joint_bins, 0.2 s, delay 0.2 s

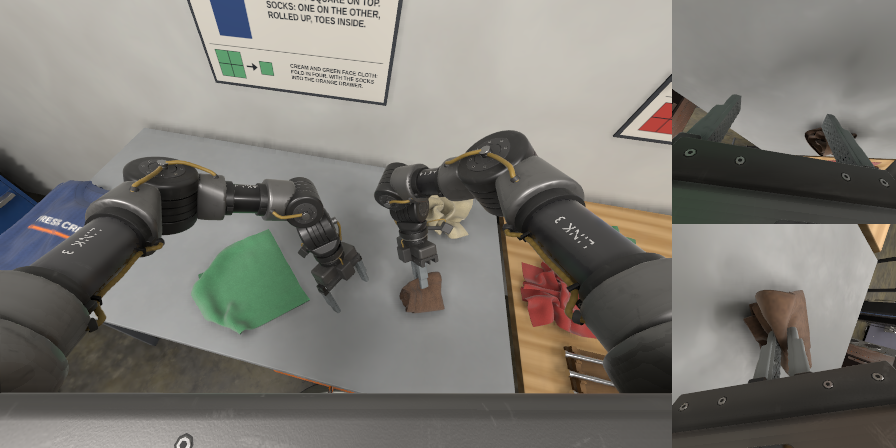R joints 77 2 -135 57 -77 34 30, 432 -224 869, -57 -23 -79, -73 -30 62, 10. L joints 70 7 -106 81 -52 8 31, 401 -36 878, -33 -38 -87, 74 -67 1, 100. Torso joints 876. Base. Head 0 54. Camera 123 0 1561, 58 0 -81, 0 -100 0

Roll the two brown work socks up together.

127 127 127 126 127 129 127 12 128 128 128 128 128 128 128 231 128 128 128 128 128 128
